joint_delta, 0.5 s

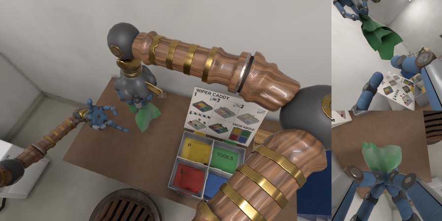R joints 36 104 -88 119 103 -85 -35, 556 -61 517, 0 0 -100, -45 89 0, 4, tips 0 -13 176, 4 -1 177, -1 11 176, -15 -2 173. L joints 76 25 -93 72 144 -90 -19, 550 121 279, 0 -89 45, -100 0 0, 27, tips 0 24 179, 146 0 158, 0 -23 179, -146 0 157. Torso joints 590. Base. Camera 257 -259 1090, 45 15 -88, 31 -95 0

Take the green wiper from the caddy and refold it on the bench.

R500490519497502478291496t500523484i464501468m501465472r527502480 L462457550483496484499501t500500500i500500500m500500500r500500500 T499 B500500500
